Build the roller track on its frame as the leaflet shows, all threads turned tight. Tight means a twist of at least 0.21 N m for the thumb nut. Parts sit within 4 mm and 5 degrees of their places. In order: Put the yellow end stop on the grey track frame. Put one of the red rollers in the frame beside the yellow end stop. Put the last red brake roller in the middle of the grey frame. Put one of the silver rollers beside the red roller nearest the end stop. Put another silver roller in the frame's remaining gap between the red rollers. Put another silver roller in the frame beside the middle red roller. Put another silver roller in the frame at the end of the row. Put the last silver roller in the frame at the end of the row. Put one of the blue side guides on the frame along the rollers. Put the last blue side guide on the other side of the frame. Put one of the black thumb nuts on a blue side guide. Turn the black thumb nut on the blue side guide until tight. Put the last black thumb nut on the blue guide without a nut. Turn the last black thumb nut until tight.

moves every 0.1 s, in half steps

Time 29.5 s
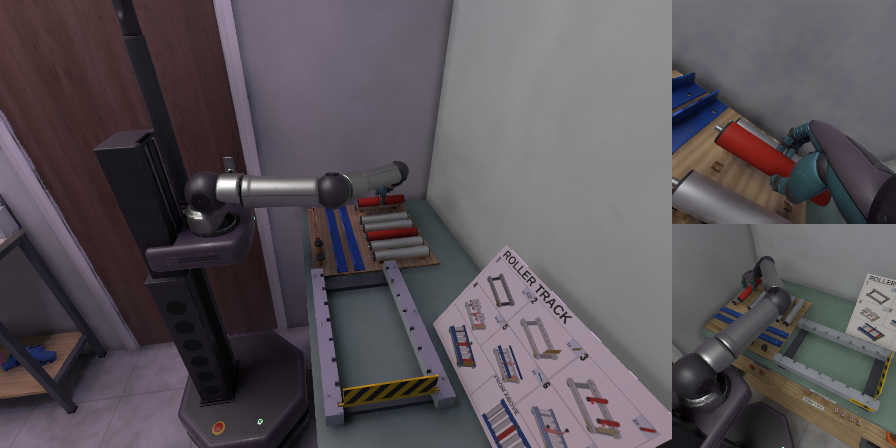C533 R536661548497599516486484598031t515525624i524570625m506570625r490541557l478541552e488599447

hold
R498480492t506543480r500501499l500501499
R497462482
R492448452498500499500
R489448420e495466426
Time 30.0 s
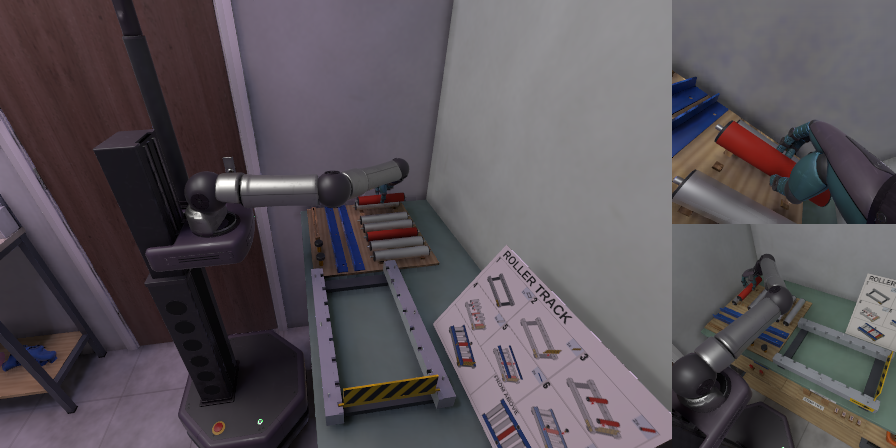C533 R536657546498599515486484598030t516525624i524570625m506570625r490542556l478542551e488596444

R487462389496500499500e488472401
R486476373494500500500
R484490365494500500500
R483494361492500500500
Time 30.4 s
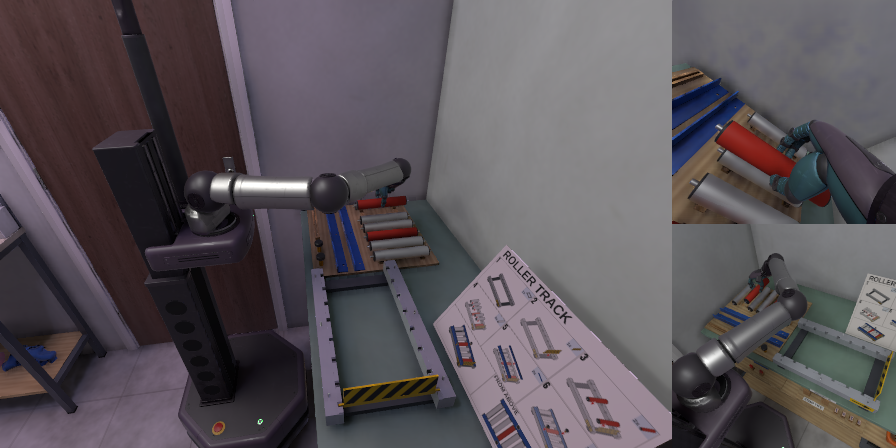C533 R534653527499599512486488598030t516525624i524570625m506570625r490542556l478542551e485591427

R483496361492500500500
R483496361492500500500e462486405
R483498361492500500500
R483498361494500500500
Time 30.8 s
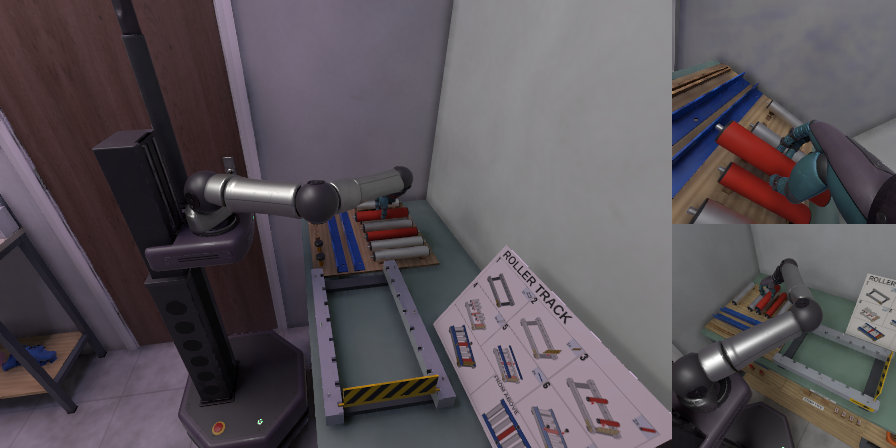C533 R532653504499600508487492599030t516525624i524570625m506570625r490542556l478542551e479588410

R483498361494500500500
R484496363494500500500e448488421
R485496363492500500500e448492428
R485496363492500500500e447496432
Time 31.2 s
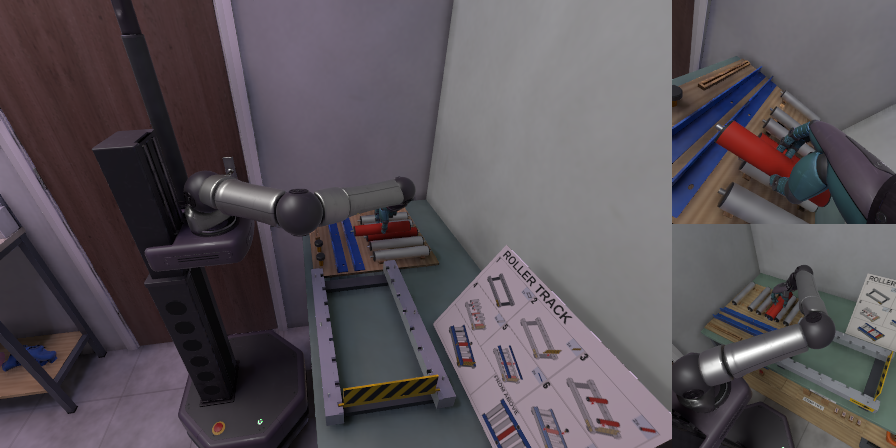C533 R529653481499600504487496599030t516525624i524570625m506570625r490542556l478542551e470586396

R484498363492500500500
R484498363491500498500
R484498363491500498500
R484498363492500500500
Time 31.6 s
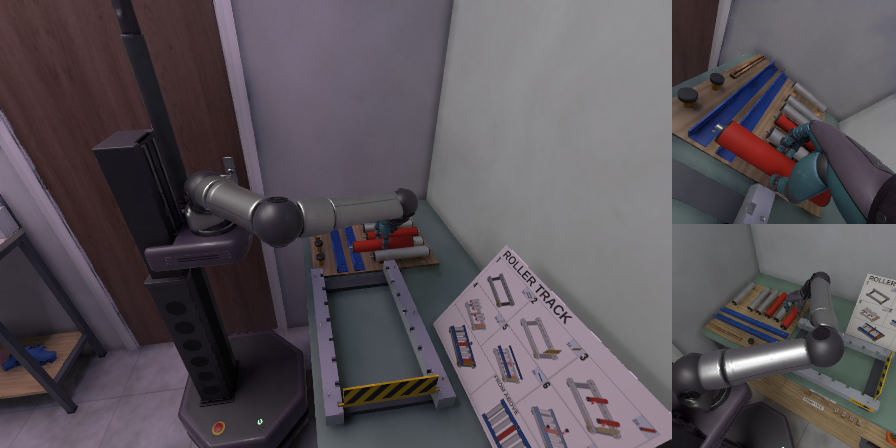C533 R527653458500600500487500599030t516525624i524570625m506570625r490542556l478542551e461584386

R484498363492500500500e447496455
R484496363492500500500e449498459
R484496363491500498500e452502462
R484498363e455500467
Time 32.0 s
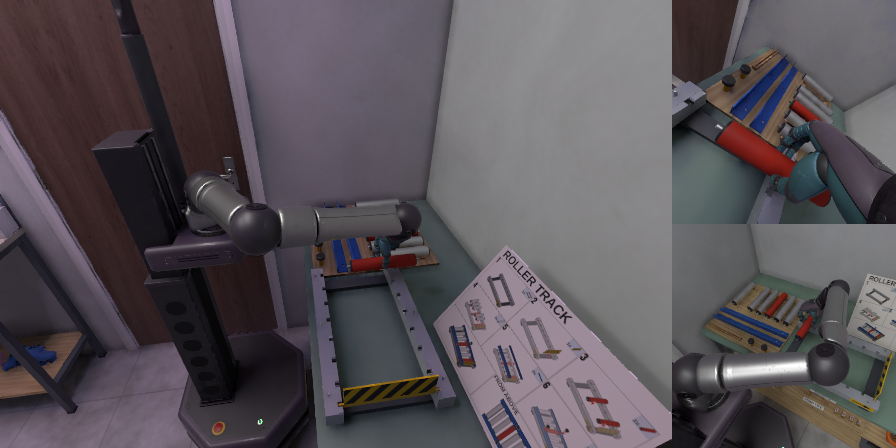C533 R525653435500600495487505599030t516525624i524570625m506570625r490542556l478542551e452583378

R484498363491500498500e456496471
R484498363i496477492r500501500
R484496363492500500500
R484498363492500500500
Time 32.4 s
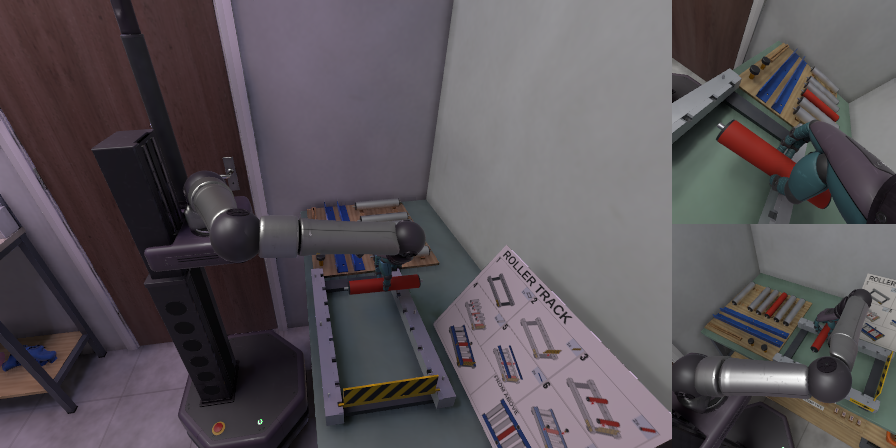C533 R522653412500600492487508599030t516525624i522570625m505570625r490543556l478542551e444583374

R484498365492500500500e475502486
R484498365491500498500e478504488
R484496365491500498500e485508490
R482496364491500498500t503542480m501480492e490508493
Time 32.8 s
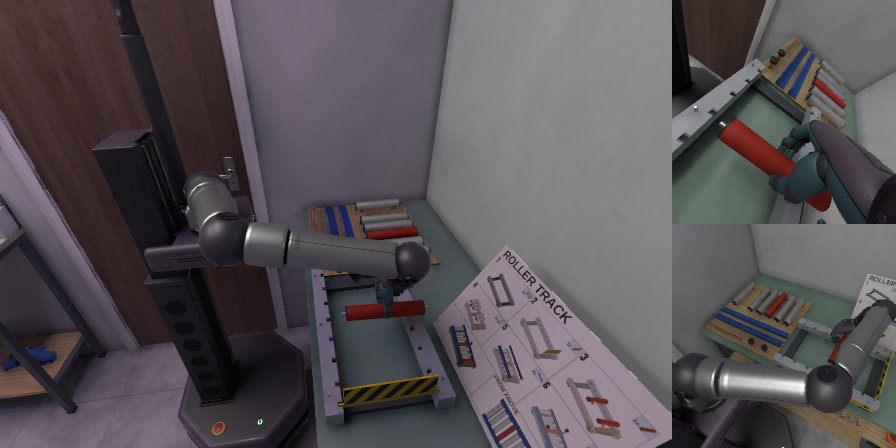C533 R520653389501599487487513598030t517525624i522570625m505569625r490543556l478542551e440584371

R482498366492500500500e495512497
R482500366492500500500
R484508371492500500500
R485520384492500500500
